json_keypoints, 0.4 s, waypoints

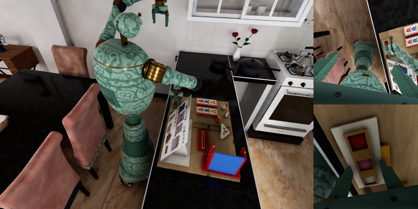R 344 -180 40, -22 -13 -97, 49 -87 0, 54. L 425 72 654, 4 0 -100, 0 -100 0, 110. Base. Camera -599 -796 1071, 55 49 -68, 66 -75 -1
{"right": {"points": [369.7, -164.9, 156.3, 325.6, -147.8, 40.0, 361.8, -212.4, 40.3]}, "left": {"points": [420.8, 72.1, 773.6, 425.5, 6.7, 653.9, 425.2, 136.7, 653.5]}, "base": [0.0, 0.0, 0.000]}

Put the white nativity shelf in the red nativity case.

{"right": {"points": [367.9, -165.3, 150.6, 323.9, -148.2, 34.2, 360.5, -212.6, 34.5]}, "left": {"points": [420.6, 72.0, 773.6, 425.4, 6.7, 653.9, 425.1, 136.7, 653.5]}, "base": [0.0, 0.1, 0.000]}
